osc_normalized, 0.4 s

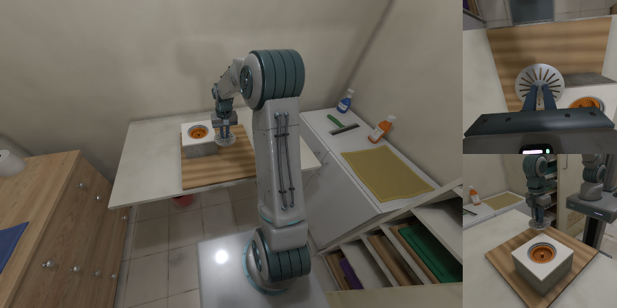R 581 35 169, 0 0 -100, 0 100 0, 13. Camera -1 133 719, 64 -14 -76, -22 -98 0

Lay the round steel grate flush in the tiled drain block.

[0.363, 0.423, 0.077, 0.000, 0.000, 0.000, 0.99]
